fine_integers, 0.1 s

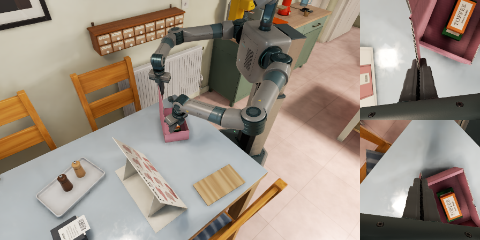R 649 -64 196, -7 -12 -99, -84 54 0, 2. L 652 250 162, 15 -26 -96, -88 -48 -1, 2. Base. Camera 834 1105 1100, -19 -69 -70, -97 24 2
64930,-6445,19642,14458,-26506,1001,204,65240,25006,16230,25505,-15199,3900,237,0,0,0

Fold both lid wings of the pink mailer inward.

64131,-5656,19700,11458,-27855,808,0,64078,24139,16106,27147,-12517,4091,0,-4,-4,-1
